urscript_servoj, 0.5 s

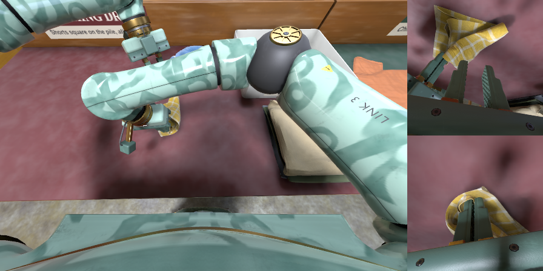R joints 106 -19 -100 82 120 -116 139, 428 128 20, 23 -20 -95, 1 98 -21, 2. L joints 113 28 -100 72 163 -113 -65, 553 131 105, -38 -27 -88, 58 -82 0, 22. Torso joints 192. Base. Head 0 62. Camera 199 0 404, 47 0 -88, 0 -100 0
servoj([1.8476, -0.3257, -1.7375, 1.4300, 2.0858, -2.0279, 2.4234]) # right
rq_move(251) # right
servoj([1.9793, 0.4874, -1.7424, 1.2558, 2.8409, -1.9694, -1.1335]) # left
rq_move(204) # left
set_torso([0.192])
set_base([0.000, 0.000, 0.0000])
set_head([0.0007, 1.0832])

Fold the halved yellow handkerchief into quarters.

servoj([1.9068, -0.2888, -1.7182, 1.4895, 2.1437, -2.0410, 2.4441]) # right
rq_move(250) # right
servoj([1.9786, 0.4882, -1.7424, 1.2557, 2.8407, -1.9689, -1.1344]) # left
